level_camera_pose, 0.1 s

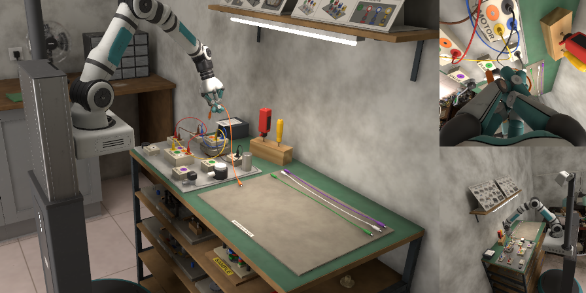R 9 590 1824, 31 93 -21, 70 -37 -60, 23, tips 0 8 140, -28 0 128, 6 -27 133, 21 -8 135, 11 18 136. Base. Camera 817, 1 38 92, 100 -2 0
R502648706531593479570463440023t500500500i500500500m500500500r500500500l500500500 B500500500

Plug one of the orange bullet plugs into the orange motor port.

R506639695529595484578468447065t500522479i488513480m468490469r506471469l535488466
